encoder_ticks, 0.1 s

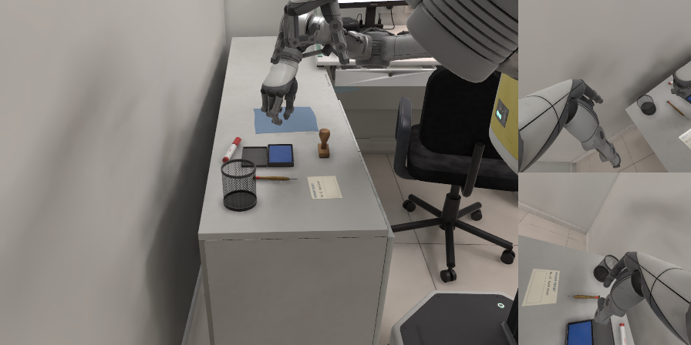R joints 46 57 -30 121 82 -76 0, 592 -189 153, -1 0 -100, 47 88 0, 12, tips 16 29 122, 18 69 123, 7 47 80, -11 43 71. L joints 107 56 -63 105 -96 95 -108, 542 66 393, 0 0 -100, -100 0 0, 73, tips 9 10 133, 17 -111 135, 6 -47 80, -11 -44 71. Torso joints 579. Camera 577 900 645, 6 -86 -51, -100 -6 -2
2574,2698,1702,3421,2976,1183,2048,12,16,29,122,18,69,123,7,47,80,-11,43,71,3271,2684,1333,3238,955,3129,818,73,9,10,133,17,-111,135,6,-47,80,-11,-44,71,579

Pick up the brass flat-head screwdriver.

2578,2661,1674,3369,3011,1188,1911,12,16,31,122,18,70,124,7,48,80,-11,44,71,3271,2684,1333,3238,955,3129,818,73,9,10,133,17,-113,135,6,-46,81,-11,-44,71,579
